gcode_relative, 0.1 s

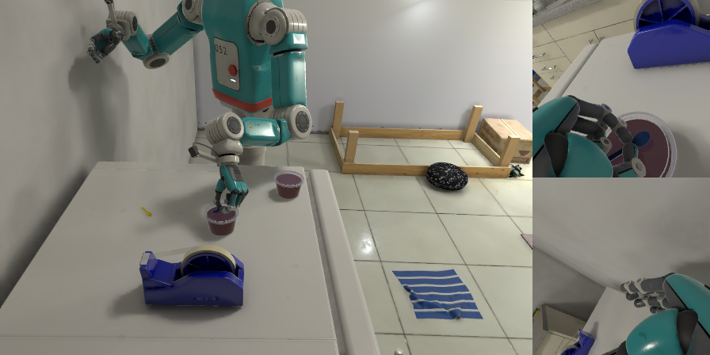R 354 -89 1129, 25 97 7, 91 -20 -37, 63, tips 10 -8 81, 14 69 82, 3 70 83, -8 70 80, -19 69 68. L 372 311 892, 47 -2 -88, -1 -100 2, 0, tips 12 -24 72, 14 -33 72, 5 -29 45, -6 -27 40, -15 -26 36. Camera 790 805 1371, -63 -57 -53, -69 72 4

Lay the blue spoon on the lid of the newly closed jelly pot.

T2 M100 (thumb) 0.7 1.7 0.5
T2 M100 (index) 0.0 -1.4 1.4
